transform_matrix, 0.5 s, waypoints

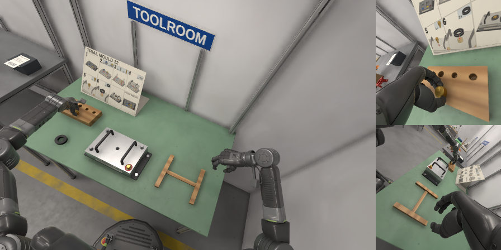R 458 -332 239, 0 0 -100, 17 99 0, 29, tips 15 25 124, 23 69 126, 6 69 125, -10 40 66, -21 39 60. L 647 519 54, 0 0 -100, -86 -51 0, 24, tips 15 -27 124, 24 -65 126, 6 -65 126, -10 -40 61, -21 -40 56. Base. Camera 127 -112 927, 60 -3 -80, 20 -96 19
right matrix: -0.985 0.170 -0.001 0.458 0.170 0.985 0.000 -0.332 0.001 0.000 -1.000 0.239; gripper: 0.029; thumb: 0.015 0.025 0.124; index: 0.023 0.069 0.126; middle: 0.006 0.069 0.125; ring: -0.010 0.040 0.066; little: -0.021 0.039 0.060
left matrix: 0.507 -0.862 0.001 0.647 -0.862 -0.507 -0.005 0.519 0.004 0.002 -1.000 0.054; gripper: 0.024; thumb: 0.015 -0.027 0.124; index: 0.024 -0.065 0.126; middle: 0.006 -0.065 0.126; ring: -0.010 -0.040 0.061; little: -0.021 -0.040 0.056
base: 0.000 0.000 0.000

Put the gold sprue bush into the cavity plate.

right gripper: 0.030; thumb: 0.015 0.024 0.124; index: 0.023 0.068 0.126
left matrix: 0.507 -0.862 0.002 0.640 -0.862 -0.507 -0.005 0.503 0.005 0.001 -1.000 0.152; gripper: 0.009; thumb: 0.016 -0.037 0.122; index: 0.023 -0.059 0.124; middle: 0.006 -0.061 0.124; ring: -0.010 -0.041 0.057; little: -0.021 -0.041 0.052
